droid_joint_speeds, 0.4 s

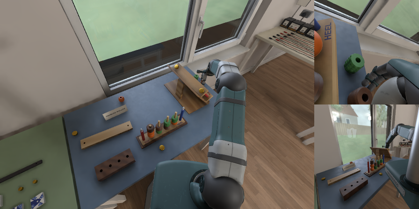R joints 7 64 57 30 0, 786 -71 813, -14 2 -99, 98 -12 -14, 52, tips 15 13 124, 24 80 125, 6 80 125. Torso joints 588. Base. Camera 12 183 1530, 58 8 -81, 13 -99 0

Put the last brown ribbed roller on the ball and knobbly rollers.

[0.00, 0.00, 0.00, 0.00, 0.00, 0.59, 0.000, 0.015, 0.000, 0.000, -0.017, 0.000, 0.000, -0.019, 0.000, 0.000, 0.000, 0.000, 0.000]
